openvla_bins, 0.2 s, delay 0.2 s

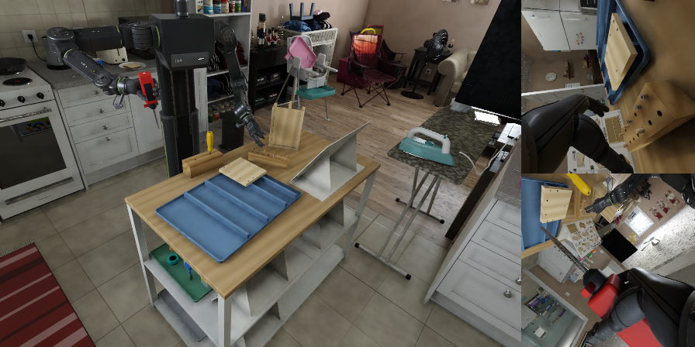R -379 -277 1069, 69 47 -56, 72 -35 59, 30, tips 12 -1 106, 22 45 100, 4 38 100, -12 39 99, -24 48 90. L 10 -165 1533, 71 63 32, 7 -52 85, 81, tips 13 9 104, 20 -88 105, 5 -88 105, -9 -33 56, -18 -33 50. Base. Camera 1646, 7 -82 -57

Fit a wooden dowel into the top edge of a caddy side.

128 128 128 128 128 128 48 128 128 128 128 128 128 128 128 128 128 128 128 128 128 128 130 131 130 126 91 152 150 128 122 128 128 133 128 128 136 128 128 128 128 128 128 128 128 128 128
